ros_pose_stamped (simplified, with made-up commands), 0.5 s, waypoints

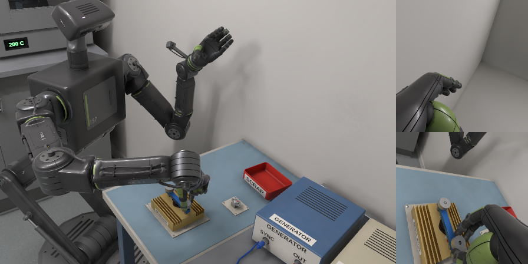R 533 -198 72, 1 0 -100, -27 96 0, 18, tips 16 31 124, 24 64 125, 6 64 125, -10 43 56, -22 42 51. L 418 144 393, 45 -83 33, -49 -53 -69, 96, tips 15 12 123, 21 -106 124, 4 -106 125, -13 -107 122, -28 -104 102. Base. Camera 861 -874 756, -35 78 -52, 90 44 5
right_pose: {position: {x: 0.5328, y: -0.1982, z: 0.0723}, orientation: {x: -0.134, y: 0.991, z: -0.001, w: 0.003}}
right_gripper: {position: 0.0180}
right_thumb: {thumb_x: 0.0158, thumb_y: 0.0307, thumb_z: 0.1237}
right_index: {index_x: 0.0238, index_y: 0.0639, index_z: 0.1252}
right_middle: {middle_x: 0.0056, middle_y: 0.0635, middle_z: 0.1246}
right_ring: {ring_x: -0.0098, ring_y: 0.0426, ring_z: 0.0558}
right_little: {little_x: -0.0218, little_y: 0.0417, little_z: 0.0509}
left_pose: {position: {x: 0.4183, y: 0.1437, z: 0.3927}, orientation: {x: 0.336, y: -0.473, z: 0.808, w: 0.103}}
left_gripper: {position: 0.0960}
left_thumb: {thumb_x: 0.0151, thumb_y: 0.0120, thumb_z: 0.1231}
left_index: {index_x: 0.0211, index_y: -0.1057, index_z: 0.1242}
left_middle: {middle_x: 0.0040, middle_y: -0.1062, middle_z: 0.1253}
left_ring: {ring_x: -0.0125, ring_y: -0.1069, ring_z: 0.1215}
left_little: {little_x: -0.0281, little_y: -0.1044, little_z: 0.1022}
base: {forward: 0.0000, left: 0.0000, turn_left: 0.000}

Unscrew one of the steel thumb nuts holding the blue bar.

right_pose: {position: {x: 0.5323, y: -0.1976, z: 0.0727}, orientation: {x: -0.280, y: 0.960, z: -0.003, w: -0.001}}
right_gripper: {position: 0.0290}
right_thumb: {thumb_x: 0.0156, thumb_y: 0.0240, thumb_z: 0.1238}
right_index: {index_x: 0.0239, index_y: 0.0706, index_z: 0.1253}
right_middle: {middle_x: 0.0056, middle_y: 0.0703, middle_z: 0.1248}
right_ring: {ring_x: -0.0100, ring_y: 0.0426, ring_z: 0.0557}
right_little: {little_x: -0.0216, little_y: 0.0412, little_z: 0.0524}
left_pose: {position: {x: 0.4182, y: 0.1441, z: 0.3927}, orientation: {x: 0.336, y: -0.473, z: 0.808, w: 0.103}}
left_thumb: {thumb_x: 0.0150, thumb_y: 0.0120, thumb_z: 0.1231}
left_index: {index_x: 0.0211, index_y: -0.1056, index_z: 0.1242}
left_ring: {ring_x: -0.0126, ring_y: -0.1069, ring_z: 0.1215}
base: {forward: 0.0001, left: 0.0000, turn_left: 0.000}
